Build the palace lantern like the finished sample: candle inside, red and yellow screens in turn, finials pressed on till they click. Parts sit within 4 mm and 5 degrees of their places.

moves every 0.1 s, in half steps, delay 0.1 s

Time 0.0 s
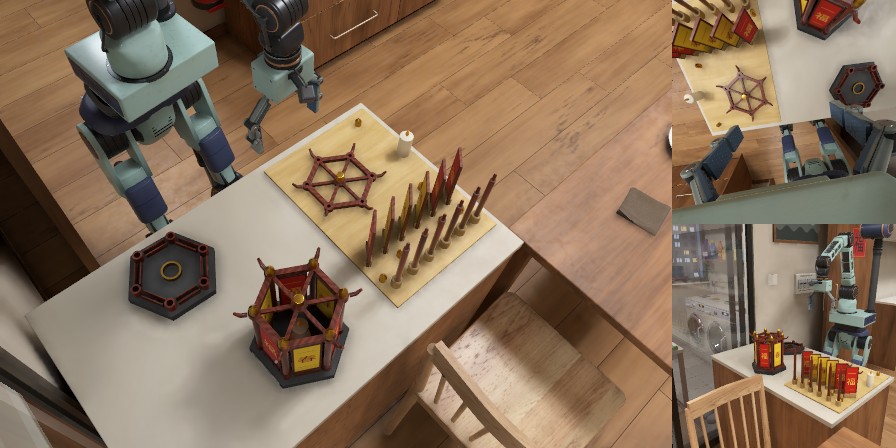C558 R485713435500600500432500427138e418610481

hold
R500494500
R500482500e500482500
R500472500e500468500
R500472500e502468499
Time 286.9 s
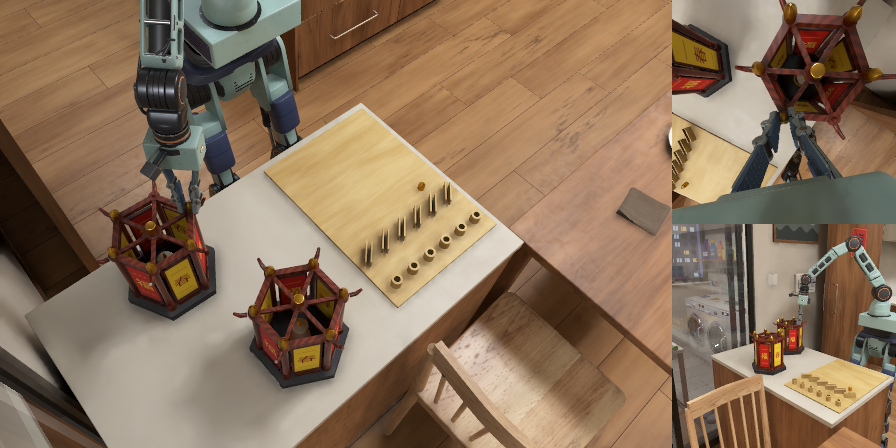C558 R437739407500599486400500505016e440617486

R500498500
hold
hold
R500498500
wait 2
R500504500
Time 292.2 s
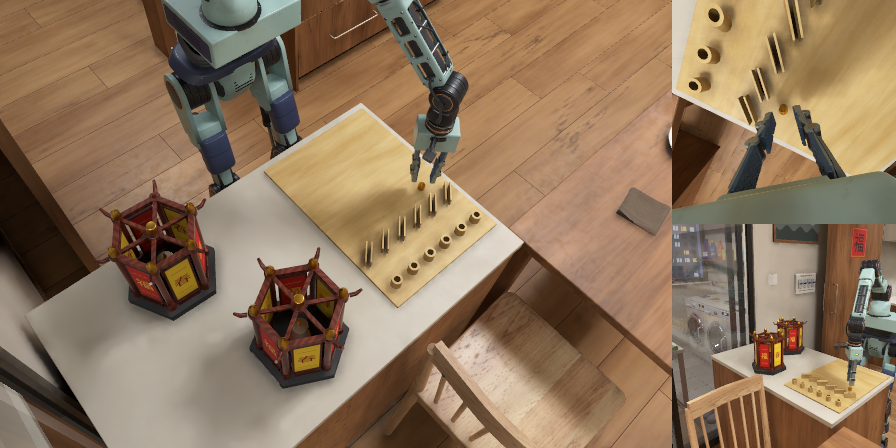C558 R568780461501600500400501505034e511651491

R503522501
R503536501
R502542499
R500536500
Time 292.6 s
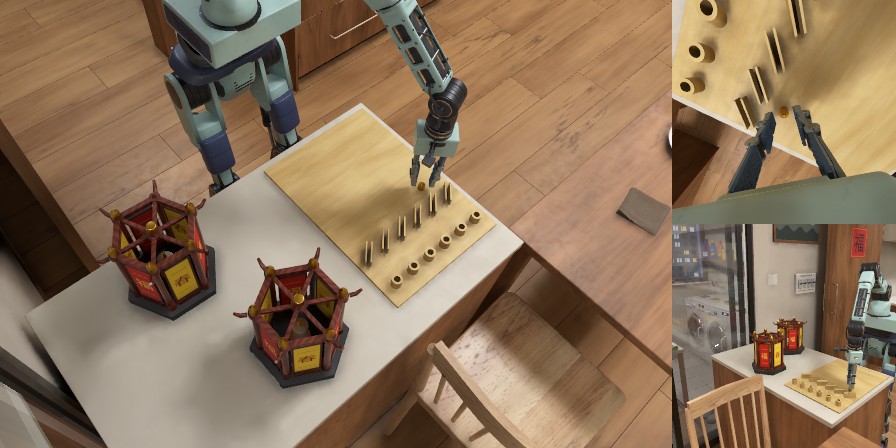C558 R568786461501600500400501505034e512654491

R500524500
hold
hold
R500500500
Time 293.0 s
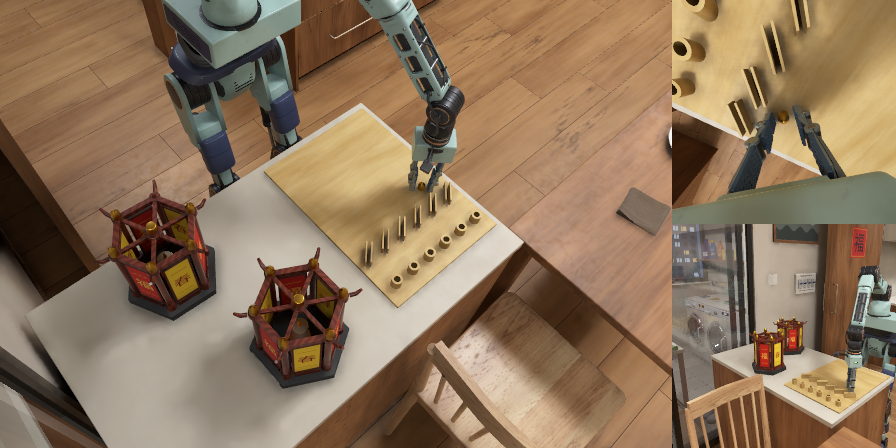C558 R568790461501600500400501505034e514658490

R500500500500500500476
hold
hold
hold
hold
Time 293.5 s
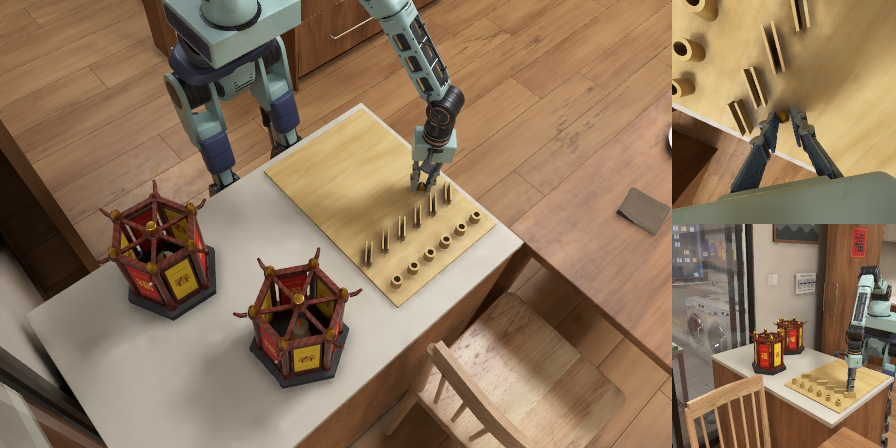C558 R568790461501600500400501505018e514658490

hold
hold
hold
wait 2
R500484500
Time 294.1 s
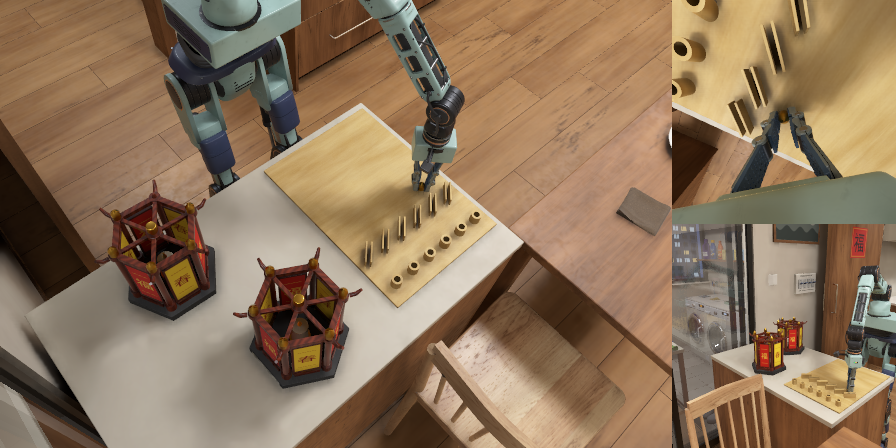C558 R568790461501600500400501505017e514658490

R497468499
R487458495
R467458491
R441458482500502500500
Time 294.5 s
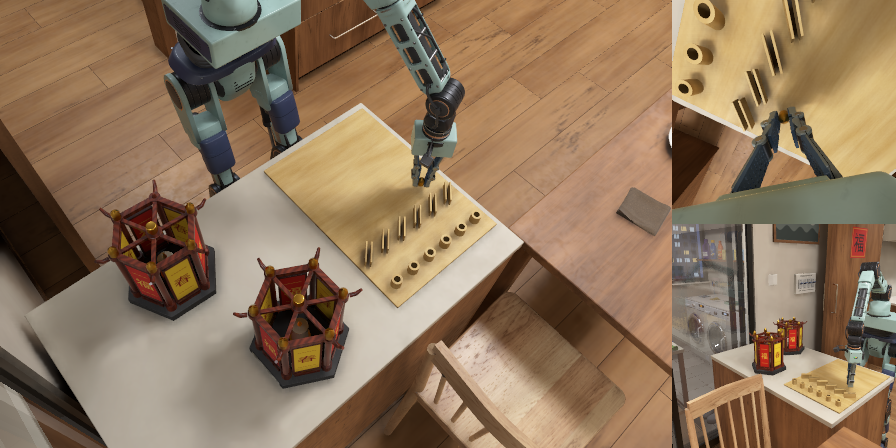C558 R566783461501600500400501505017e512653491

R415464474501504502500
R402466471501504502500
R400466470501504502500
R398464471501504502500
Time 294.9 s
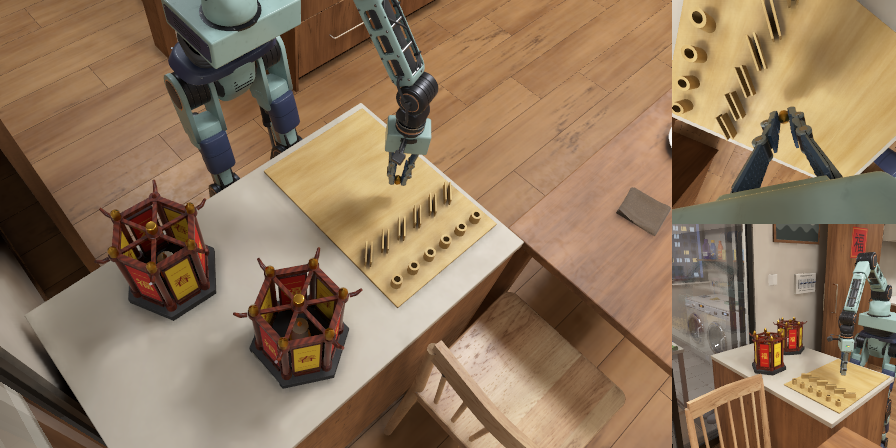C558 R548776455501600499400501507017e502641489

R400464470
R397464469501504502500
R400466470
R400466470501504502500e430464491
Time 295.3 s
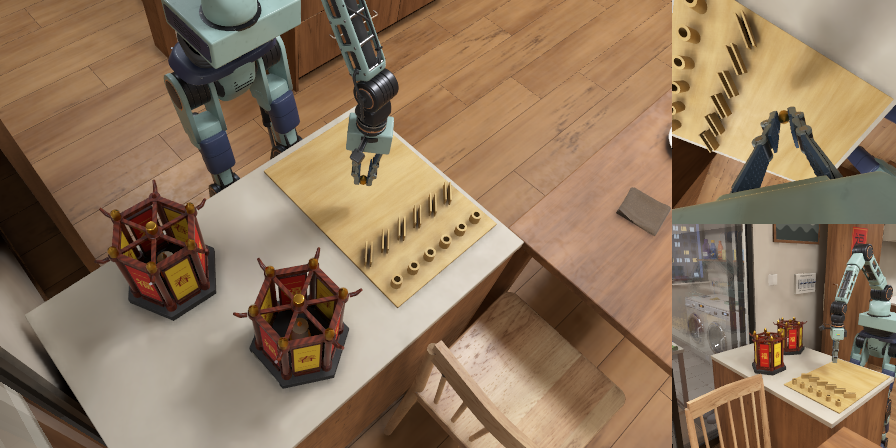C558 R526768448501600499401501510017e488631487

R397464469e429466494
R400464470502502499500
R400464470500504500500
R400466470501504502500
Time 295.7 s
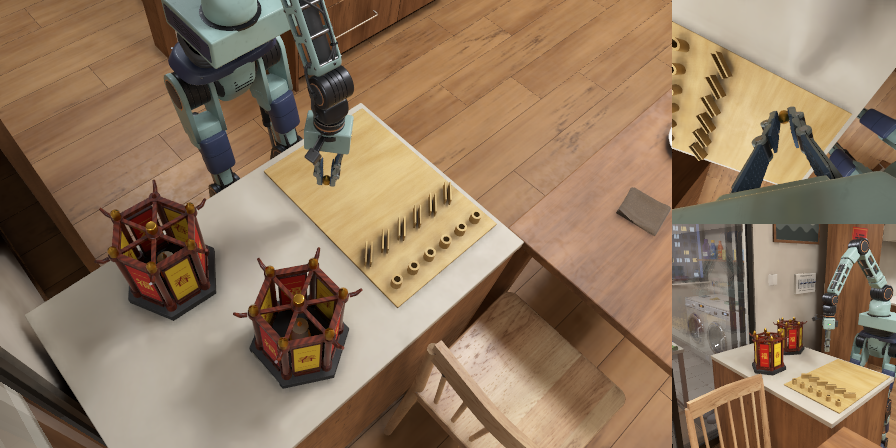C558 R504760441501600500401501512017e472623486

R400466472501504502500
R400466470501504502500
R397464469
R400464470501502502500
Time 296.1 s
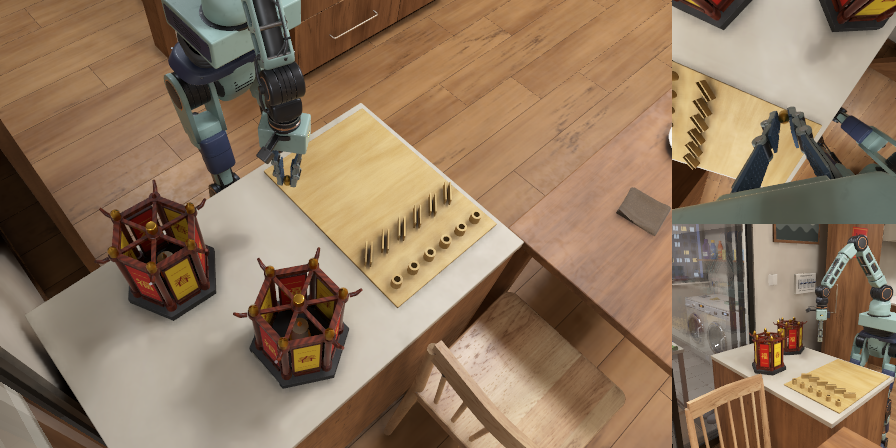C558 R482753435501600500401501515017e460618488

R400464470500504500500
R400466470500504500500
R399466468501504502500
R399466468501504502500
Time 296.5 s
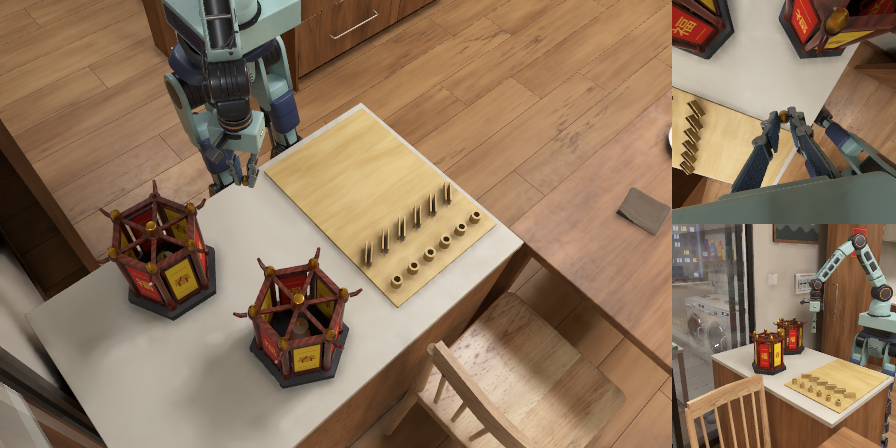C558 R460745428501600500401501517017e449615490

R400466470
R398464471498504501500
R400464470
R402466471501504502500
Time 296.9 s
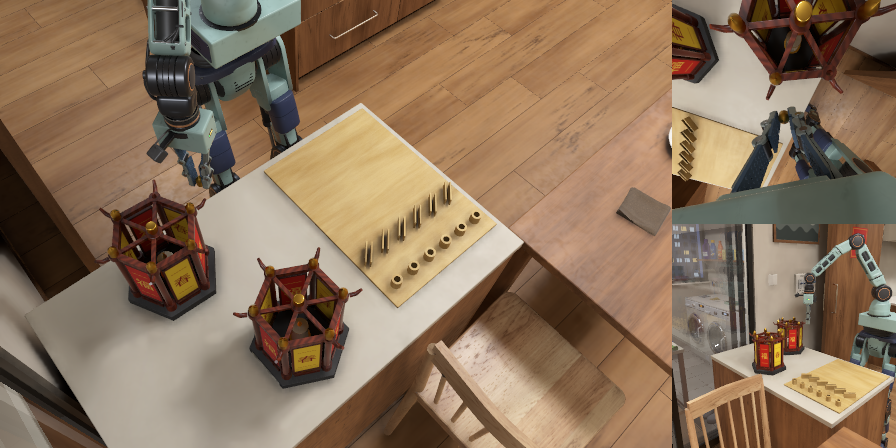C558 R438737421500600499402501520017e441614491

R407470471
R425484476
R447500485498502501500e472510491
R470514492
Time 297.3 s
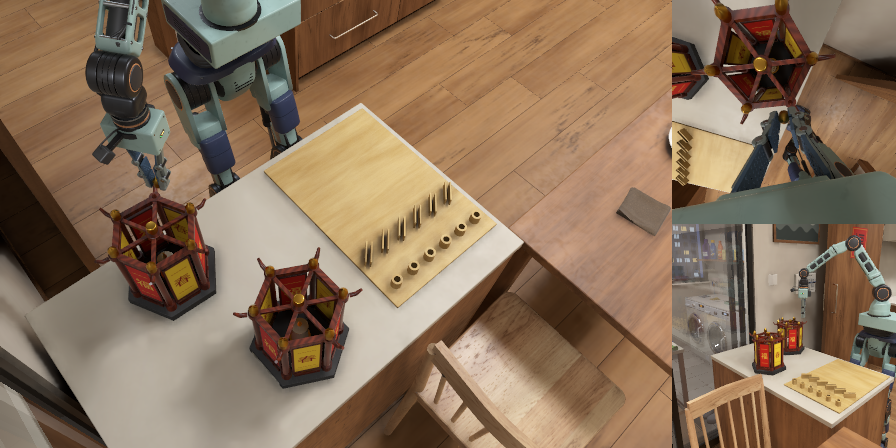C558 R420732415500600500402500521017e434616489

R488522497
R497518499
R500510500
hold
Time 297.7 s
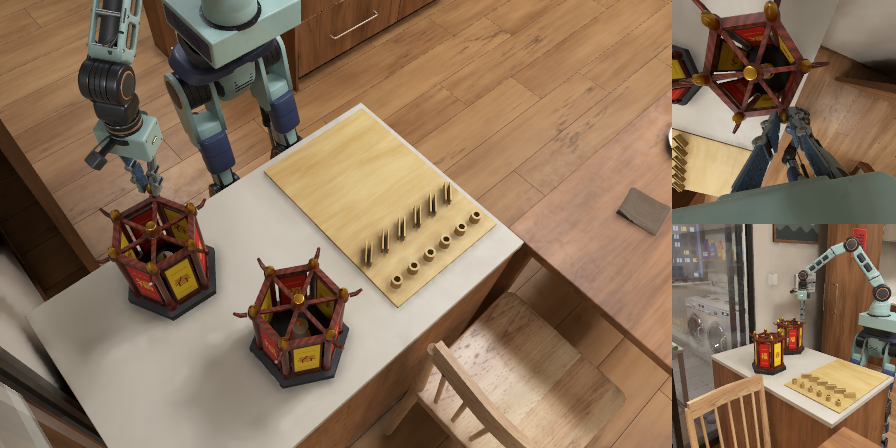C558 R417736415500600499402500522017e431618487

hold
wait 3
R502506499
R502514499
R500516500
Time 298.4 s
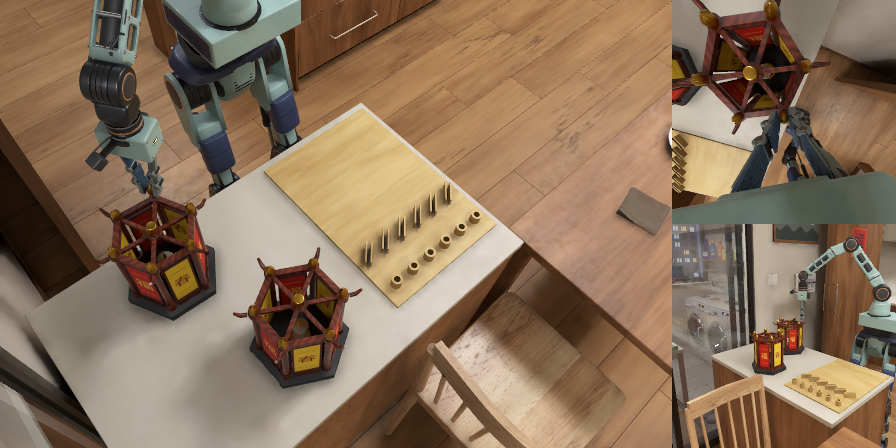C558 R417737415500600499402500522017e431618487

R498516501
R499516503
R500516500
R500510500
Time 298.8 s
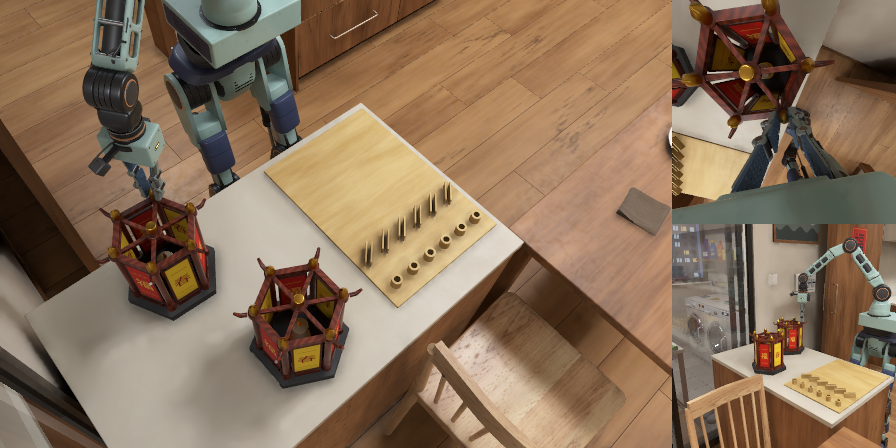C558 R417740415500600499402500522017e431619485

hold
hold
hold
R500510500
R501518502
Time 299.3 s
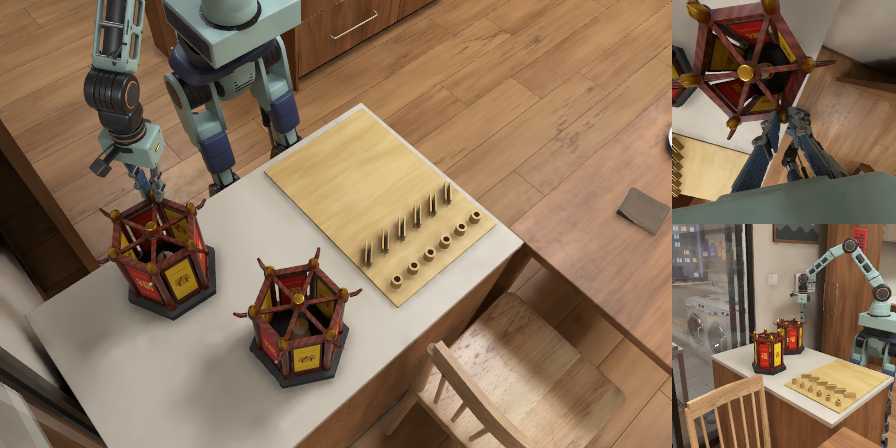C558 R417741415500600499402500522017e430620485

R502524504
R502530504
R501530502
R499526503
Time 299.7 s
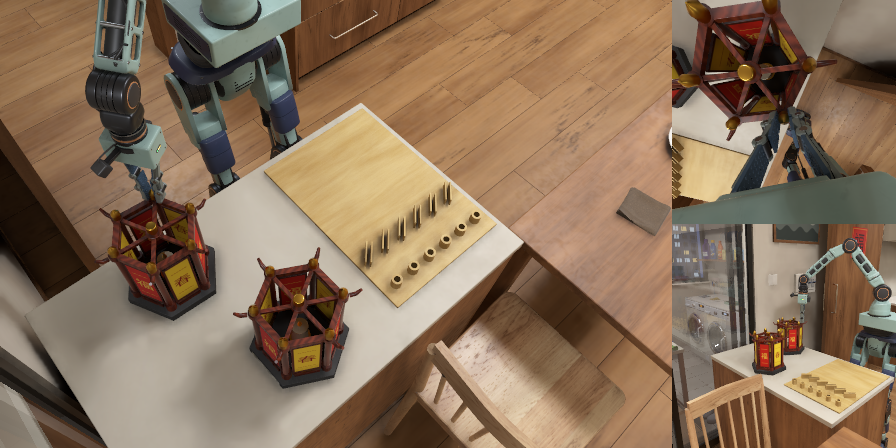C558 R417742415500600498402500522017e430620484

R499516503
R501506502
R500496500
R500490500
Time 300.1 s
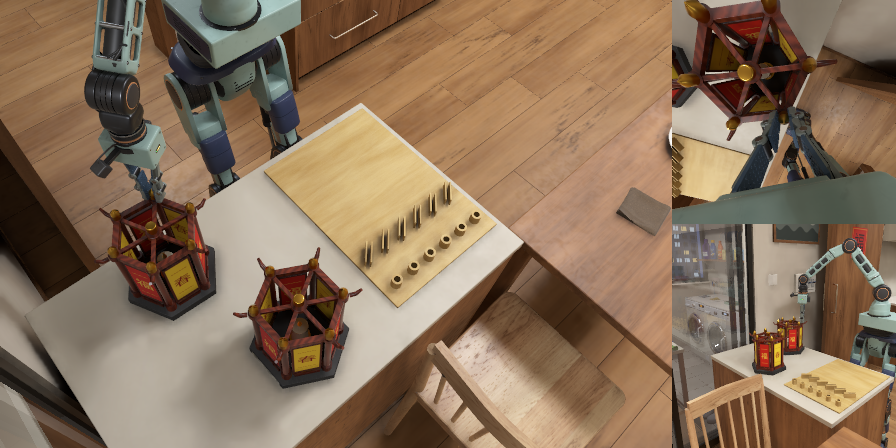C558 R417742415500600499402500522017e430620484

R500488500
R500492500
hold
hold
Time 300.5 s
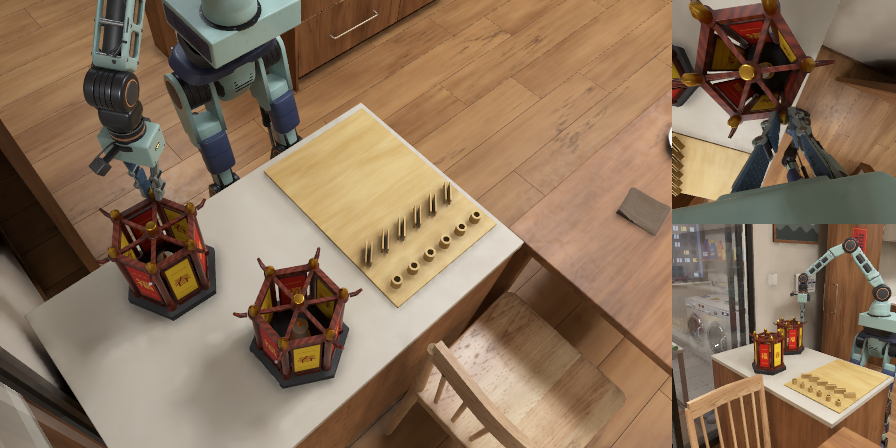C558 R417740415500600499402500522017e431619485

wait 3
R500494500
R500490500
R499496498
R499510498
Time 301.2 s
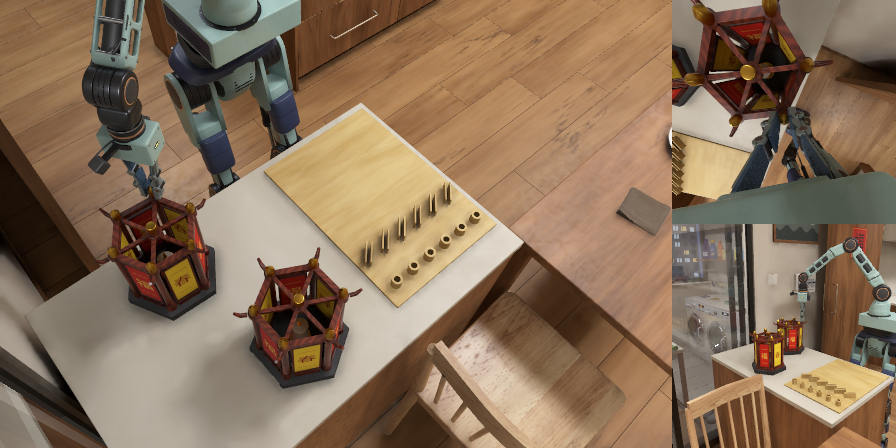C558 R417739415500600499402500522017e431619486

R500516500
R500514500500500500510
R500508500500500500508
hold
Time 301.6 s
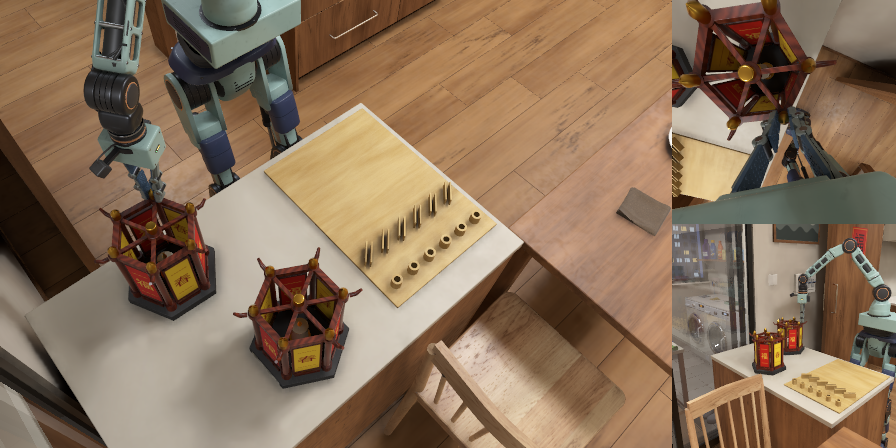C558 R417742415500600499402500522019e431620484

hold
R501498502
R501486502
R500474500
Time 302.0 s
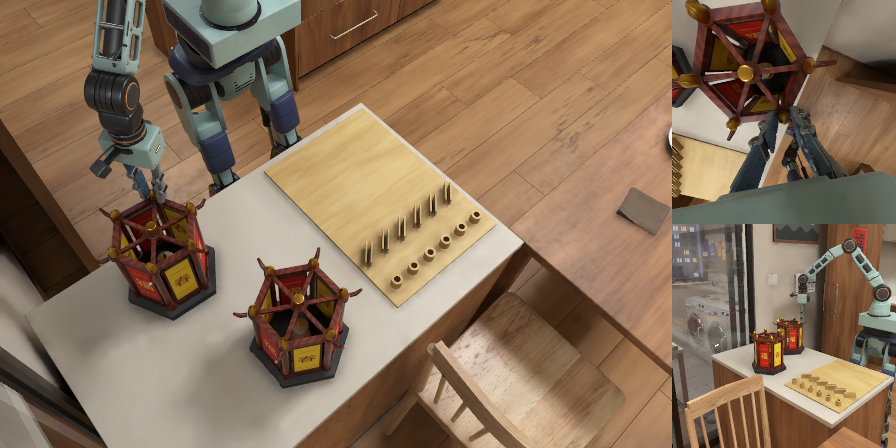C558 R417741415500600499402500522025e431620484

R499468498
R499472498
R500484500
hold
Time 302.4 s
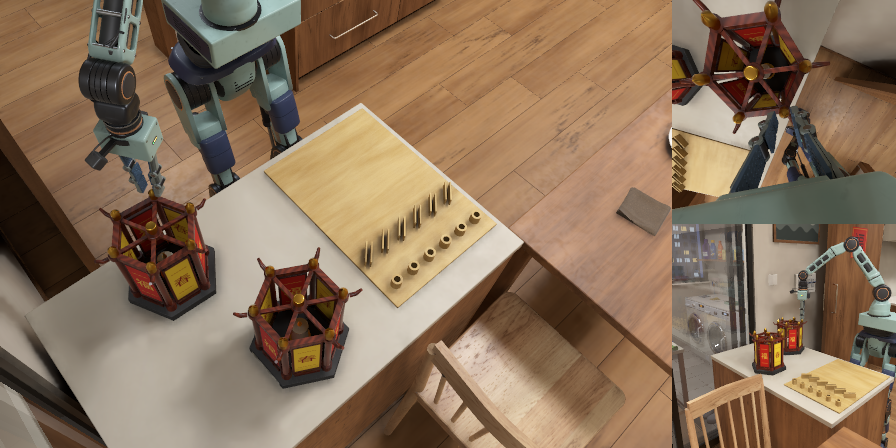C558 R417735414500600499402500522025e431618487

hold
R500500500500500500476
hold
hold
hold
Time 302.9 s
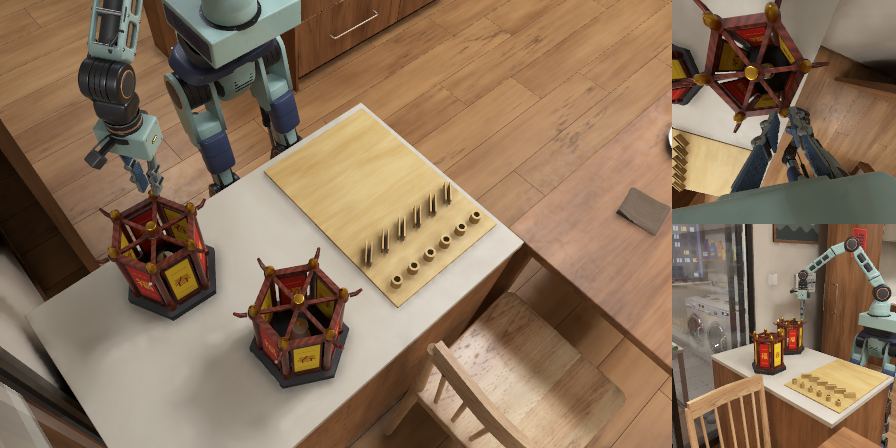C558 R417735414500600499402500522014e431618487

hold
hold
R500502500
R501514502
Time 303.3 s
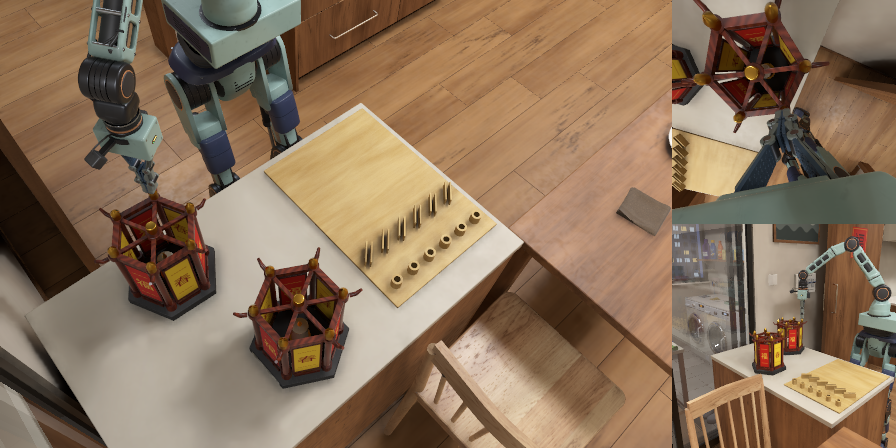C558 R417735414500600499402500522000e431618487

R502526504
R500536504
R500544504
R501544506
